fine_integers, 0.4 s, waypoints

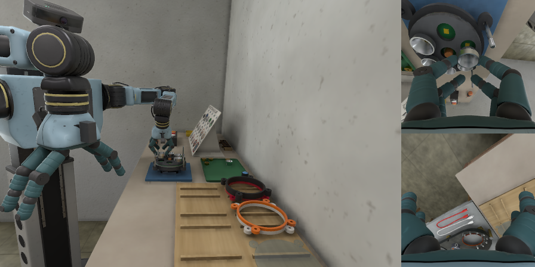R 556 -235 233, 0 0 -100, -7 100 0, 112, tips 19 -85 119, 19 84 120, -19 84 120, -19 -84 120. L 278 314 114, -26 27 -93, -73 -69 0, 30, tips 18 23 131, 19 -23 131, -19 -12 128, -19 13 128. Base. Camera 909 -428 422, -49 84 -23, 86 51 5
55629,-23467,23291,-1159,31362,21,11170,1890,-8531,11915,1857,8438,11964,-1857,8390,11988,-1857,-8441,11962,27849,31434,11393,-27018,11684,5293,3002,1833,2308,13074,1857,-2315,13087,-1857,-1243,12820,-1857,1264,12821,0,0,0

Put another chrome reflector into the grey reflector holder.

55644,-23448,23290,-1161,31364,31,11170,1890,-8527,11921,1857,8561,11869,-1857,8519,11882,-1857,-8556,11874,27926,31431,9196,-27034,11678,5178,1505,1833,1807,12974,1957,-1515,12887,-1857,-1307,12799,-1857,1327,12800,6,4,0
